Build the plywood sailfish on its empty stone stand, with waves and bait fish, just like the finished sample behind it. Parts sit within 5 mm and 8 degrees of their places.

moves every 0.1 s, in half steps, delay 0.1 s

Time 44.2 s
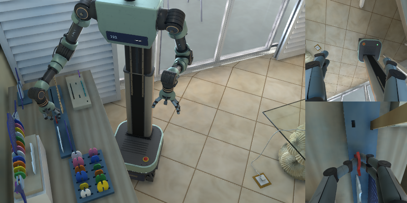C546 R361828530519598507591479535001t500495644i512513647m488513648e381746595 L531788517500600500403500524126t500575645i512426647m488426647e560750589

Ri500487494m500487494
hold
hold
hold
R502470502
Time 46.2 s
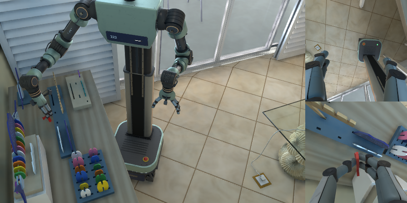C546 R363797511518598488564479426001t500493644i512511646m488511647e373740595 L531788517500600500403500524126t500575645i512426647m488426647e560750589

R546496507502572496500
R550494515500572498500
R556494525500574496500
R559494535500574496500
R563494545500572496500
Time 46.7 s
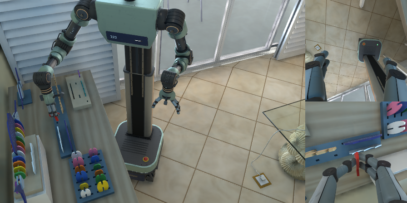C546 R375796515510597479507479403001t500493644i512511646m488511647e378743606 L531788517500600500403500524126t500575645i512426647m488426647e560750589

R567494551500572496500
R571496559500572496500
R569496561500570496500
R563496557500564496500
R551494545500552498500
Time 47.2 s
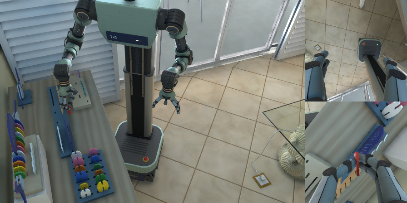C546 R392795529499597476449479417001t500493644i512511646m488511647e394746622 L531788518500600500403500524126t500575645i512426647m488426647e560750589

R532496527500532498500
hold
hold
hold
hold
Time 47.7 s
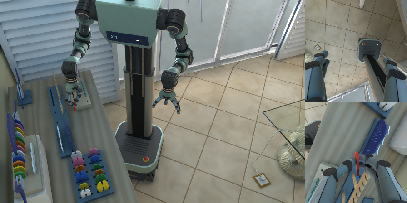C546 R396795532496597477437480425001t500493644i512511646m488511647e402748624 L531788517500600500403500524126t500575645i512426647m488426647e560750589

hold
R502500500
hold
hold
hold
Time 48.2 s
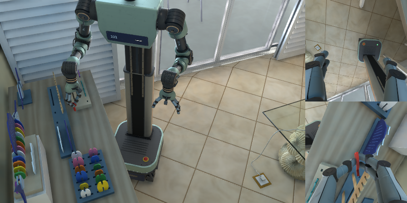C546 R396795532497597477438480425001t500493644i512511646m488511647e402748624 L531788517500600500403500524126t500575645i512426647m488426647e560750589

B500502497
B499505487
B498511471
B497518456
B496523444
B496527433
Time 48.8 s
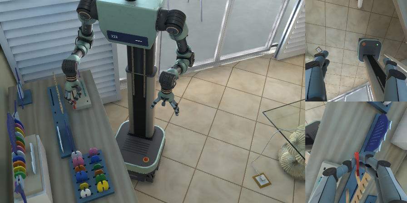C546 R395796539495597477431480430001t500493644i512511646m488511647e412748632 L529788513500600500405500532126t500575645i512426647m488426647e565750580

B496530427
B496531425
B496531423
B497529426
B497527432
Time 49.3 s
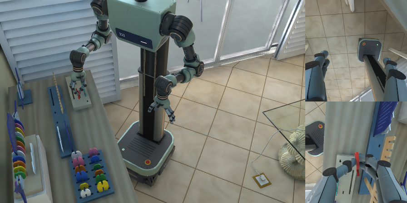C546 R399795562489597479415480451001t500493644i512511646m488511647e440748647 L522788502500600500417500556126t500575645i512426647m488426647e573750556

B497523443
B497518455
B498512469
B499505486
hold
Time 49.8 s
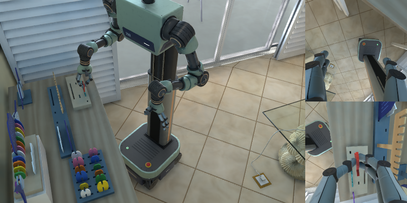C546 R405795575485597481408479465001t500493644i512511646m488511647e456748652 L515788495500600500427500569126t500575645i512426647m488426647e575750543

hold
R496528504506500494500 B500500500
R498556504510500488500
R500578504516500484500
R500584504516500484500
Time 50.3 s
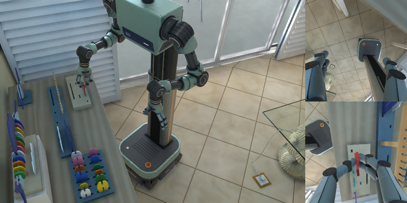C546 R404803576491599486407486465001t500493644i512511646m488511647e456750647 L514788495500600500427500569126t500575645i512426647m488426647e575750543

R498588504512500488500
R498580504
R502548502
hold
hold
